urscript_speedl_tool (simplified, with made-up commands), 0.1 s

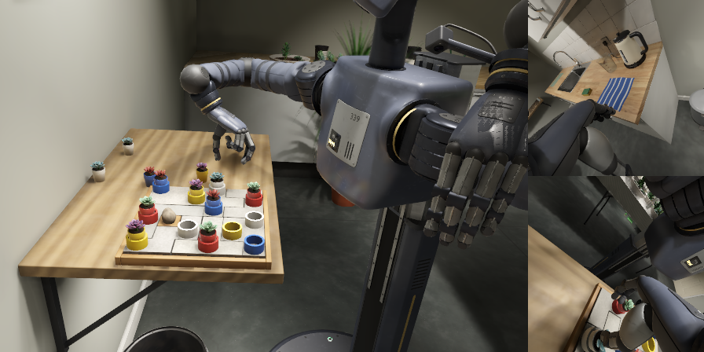R -62 427 1001, -4 99 -16, 100 3 -7, 54, tips 15 12 124, 24 81 125, 7 81 125, -9 41 66, -21 39 59. L 231 220 403, 0 100 0, 63 0 78, 96, tips 15 12 123, 21 -106 124, 4 -106 125, -13 -107 122, -28 -104 102. Camera 1410, 3 43 90, 100 -6 0

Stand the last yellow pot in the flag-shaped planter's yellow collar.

right: speedl(in_tool([0.147, -0.167, -0.015, -0.04, 0.28, 0.15]), a=5)
right: rq_move(111)
right: set_thumb([0.000, 0.000, 0.000])
right: set_index([0.000, 0.000, 0.000])
right: set_middle([0.000, 0.000, 0.000])
right: set_ring([0.000, 0.000, 0.000])
right: set_little([0.000, 0.000, 0.000])
left: speedl(in_tool([0.000, 0.000, 0.000, 0.00, 0.00, 0.00]), a=5)
left: rq_move(0)
left: set_thumb([0.000, 0.000, 0.000])
left: set_index([0.000, 0.000, 0.000])
left: set_middle([0.000, 0.000, 0.000])
left: set_ring([0.000, 0.000, 0.000])
left: set_little([0.000, 0.000, 0.000])
